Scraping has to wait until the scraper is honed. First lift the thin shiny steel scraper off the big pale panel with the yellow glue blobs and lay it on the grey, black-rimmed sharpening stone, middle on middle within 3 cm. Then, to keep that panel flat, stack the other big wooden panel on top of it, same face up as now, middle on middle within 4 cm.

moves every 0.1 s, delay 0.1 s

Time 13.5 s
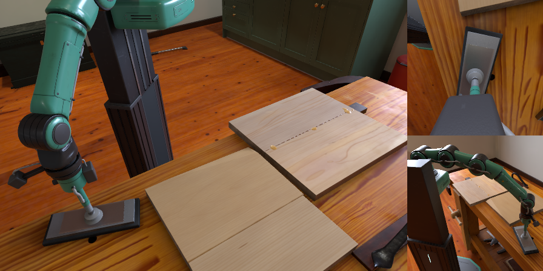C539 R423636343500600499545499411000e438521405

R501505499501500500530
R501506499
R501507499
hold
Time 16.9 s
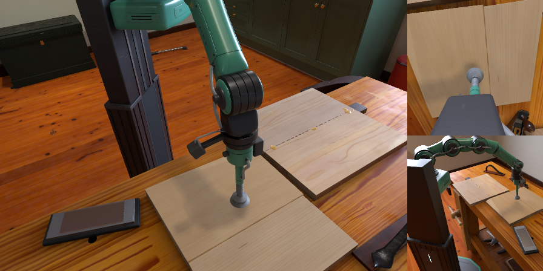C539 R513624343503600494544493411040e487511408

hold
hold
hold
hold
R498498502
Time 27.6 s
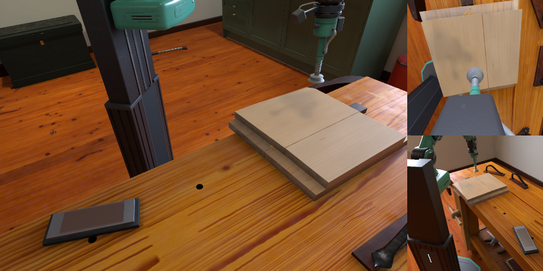C539 R575591422503600493544492411040e517473453

done
